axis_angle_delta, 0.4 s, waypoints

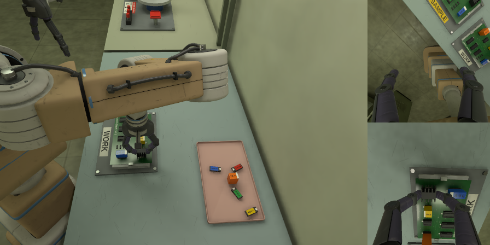R 272 -239 53, 0 -1 -100, -63 77 0, 23, tips 0 -21 145, 0 19 146. L 310 148 274, 0 0 -100, 0 -100 0, 126, tips 0 75 146, 0 -74 147. Base. Camera -62 -591 724, 57 34 -74, 56 -83 5

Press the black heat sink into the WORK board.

right position: -0.1 0.0 -1.1; gripper: 0.8; thumb: 0.0 2.3 -1.0; index: 0.0 -3.4 -1.8
left position: 0.0 0.0 0.0
base: 0.0 0.0 0.0
